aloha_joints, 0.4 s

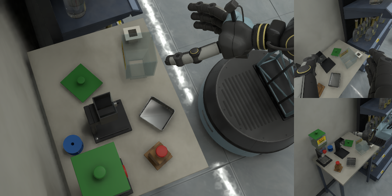R joints -10 13 -1 142 -110 44 -104, 615 -90 351, 62 -56 -54, -75 -63 -20, 152, tips 0 -89 176, 30 86 179, 0 86 179, -30 86 179. Torso joints 583. Camera 926 232 1075, -19 -27 -94, -92 39 8
[-0.179, 0.222, -0.010, 2.480, -1.920, 0.773, -1.822, 1.00, 0.000, -0.089, 0.176, 0.030, 0.086, 0.179, 0.000, 0.086, 0.179, -0.030, 0.086, 0.179, 0.583]

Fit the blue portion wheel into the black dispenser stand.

[-0.147, 0.272, -0.015, 2.299, -1.822, 0.721, -1.653, 0.81, 0.000, -0.075, 0.176, 0.030, 0.069, 0.178, 0.000, 0.069, 0.178, -0.030, 0.069, 0.178, 0.583]
